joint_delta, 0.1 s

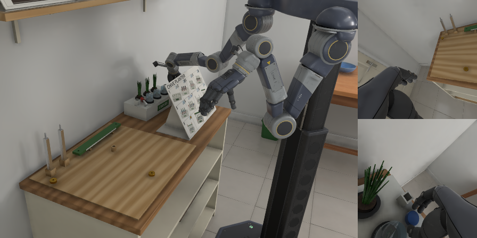R joints 66 45 -8 30 -31 -58 71, 260 -759 99, 0 0 -100, -47 -88 0, 32, tips 15 23 124, 24 70 126, 7 70 125, -10 42 58, -22 41 52. L joints -13 26 1 126 -8 -116 5, 428 145 385, 0 0 -100, -100 0 0, 96, tips 15 12 123, 21 -106 124, 4 -106 125, -13 -107 122, -28 -104 102. Torso joints 835. Base. Camera 924 1025 835, -34 -83 -45, -93 35 5

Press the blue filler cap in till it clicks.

R502494504532506478481508t500496500i500505500m500504500r500500503l500500502 B500500500
